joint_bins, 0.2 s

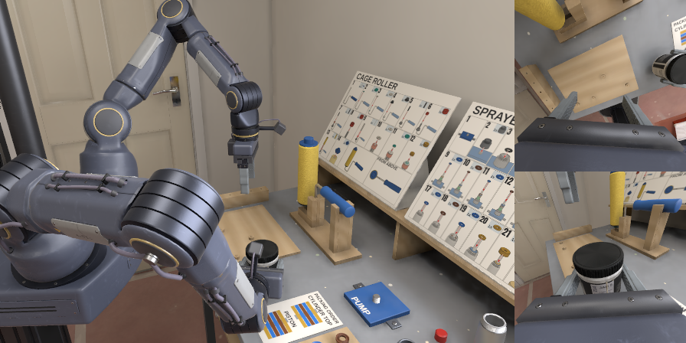R joints 28 70 12 102 68 47 10, 444 -29 865, 17 95 -26, 98 -17 0, 71. L joints 24 35 41 114 -53 57 -140, 414 174 980, 0 0 -100, -15 -99 0, 84. Torso joints 590. Base. Camera 441 -776 1424, 0 92 -40, 100 -1 -3

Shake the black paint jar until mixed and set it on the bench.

127 124 129 131 129 128 129 128 128 128 128 128 128 128 128 196 128 128 128 128
